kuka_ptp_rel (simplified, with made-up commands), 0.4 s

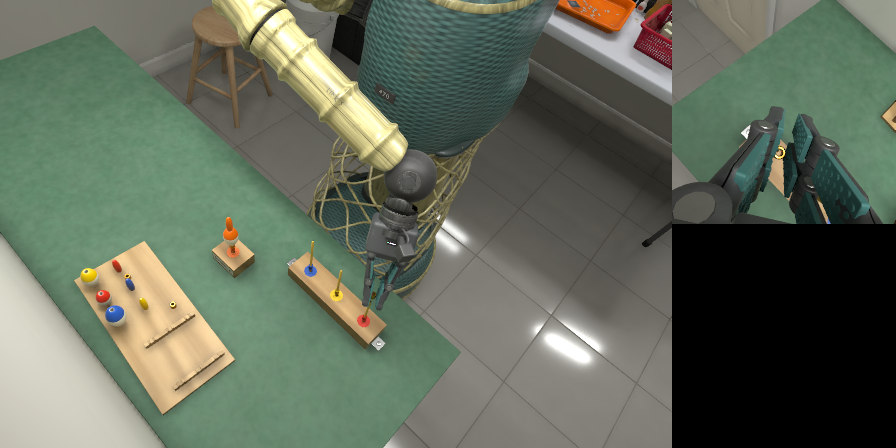R joints 117 1 73 107 -103 -60 85, 623 320 980, 47 27 -84, 49 -87 -1, 12. Torso joints 572. Base. Camera 1005 439 1735, -48 -30 -82, -67 73 13

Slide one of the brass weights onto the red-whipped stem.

PTP_REL {A1 -0.49, A2 -0.37, A3 -0.81, A4 -0.10, A5 -0.90, A6 0.56, A7 0.64}
GRIP(6.9)
